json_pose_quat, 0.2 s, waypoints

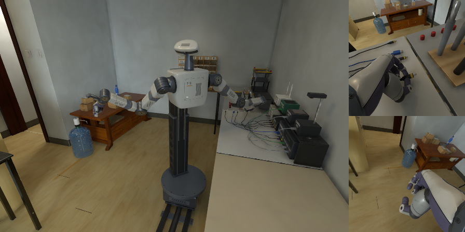R -190 -692 197, 5 -33 -94, -99 -13 0, 11, tips 17 28 106, 17 66 108, 7 43 74, -10 40 66, -21 39 59. L -53 801 27, -34 33 -88, 70 72 0, 0, tips 18 -36 106, 19 -56 108, 7 -45 62, -10 -42 56, -22 -42 50. Base. Camera 1206 -669 719, -83 39 -39, 43 90 -1
{"right": {"position": [-0.190, -0.692, 0.197], "rotation": [0.111, 0.741, -0.650, 0.127], "gripper": 0.011, "thumb": [0.017, 0.028, 0.106], "index": [0.017, 0.066, 0.108], "middle": [0.007, 0.043, 0.074], "ring": [-0.010, 0.040, 0.066], "little": [-0.021, 0.039, 0.059]}, "left": {"position": [-0.053, 0.801, 0.027], "rotation": [0.223, -0.364, -0.900, -0.090], "gripper": 0.000, "thumb": [0.018, -0.036, 0.106], "index": [0.019, -0.056, 0.108], "middle": [0.007, -0.045, 0.062], "ring": [-0.010, -0.042, 0.056], "little": [-0.022, -0.042, 0.050]}, "base": [0.000, 0.000, 0.000]}

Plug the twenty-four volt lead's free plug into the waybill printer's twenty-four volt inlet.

{"right": {"rotation": [0.111, 0.740, -0.651, 0.127], "gripper": 0.012, "index": [0.018, 0.066, 0.108], "ring": [-0.010, 0.041, 0.066]}, "left": {"position": [-0.045, 0.807, 0.043], "rotation": [0.214, -0.415, -0.879, -0.102], "thumb": [0.019, -0.050, 0.098], "index": [0.021, -0.040, 0.098], "ring": [-0.011, -0.043, 0.056], "little": [-0.021, -0.041, 0.051]}}
